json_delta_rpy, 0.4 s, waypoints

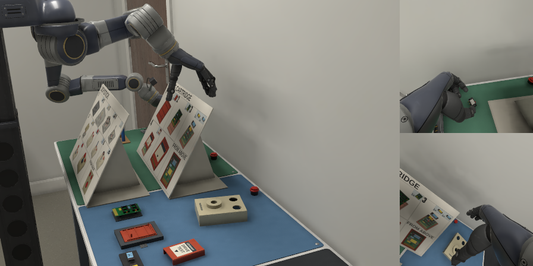R 392 -331 322, 0 0 -100, 100 0 0, 96, tips 15 -12 123, 21 106 124, 4 106 125, -13 107 122, -28 104 102. L 514 170 62, 10 -50 -86, -98 -19 0, 24, tips 15 -19 124, 15 -74 126, 6 -43 74, -10 -40 66, -21 -39 59. Base. Camera -41 -1546 666, 33 88 -34, 93 -37 -4

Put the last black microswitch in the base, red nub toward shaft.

{"right": {"position": {"x": 0.2, "y": -0.2, "z": -0.1}, "rotation": {"roll": 0.0, "pitch": -0.1, "yaw": 0.0}, "thumb": {"thumb_x": -0.1, "thumb_y": 0.0, "thumb_z": 0.0}}, "left": {"position": {"x": 7.2, "y": -10.0, "z": -5.1}, "rotation": {"roll": -4.2, "pitch": -0.4, "yaw": 8.5}, "grip": 0.26, "thumb": {"thumb_x": 0.2, "thumb_y": 0.0, "thumb_z": 0.0}, "index": {"index_x": 0.0, "index_y": -0.5, "index_z": -0.1}, "middle": {"middle_x": -0.1, "middle_y": -0.1, "middle_z": 0.1}, "ring": {"ring_x": 0.0, "ring_y": 0.0, "ring_z": 0.1}, "little": {"little_x": 0.2, "little_y": 0.0, "little_z": -0.1}}, "base": {"forward": 0.0, "left": 0.2, "turn_left": 0.0}}
